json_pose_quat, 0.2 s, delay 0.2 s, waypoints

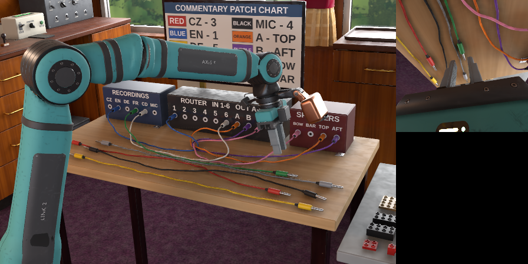R 755 -194 84, 6 -22 -97, 97 26 0, 24. Camera -293 -977 648, 64 68 -36, 71 -70 -5
{"arm": {"position": [0.755, -0.194, 0.084], "rotation": [0.090, 0.605, 0.788, -0.068], "gripper": 0.024}}

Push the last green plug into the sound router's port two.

{"arm": {"position": [0.755, -0.194, 0.064], "rotation": [0.092, 0.599, 0.793, -0.071], "gripper": 0.021}}
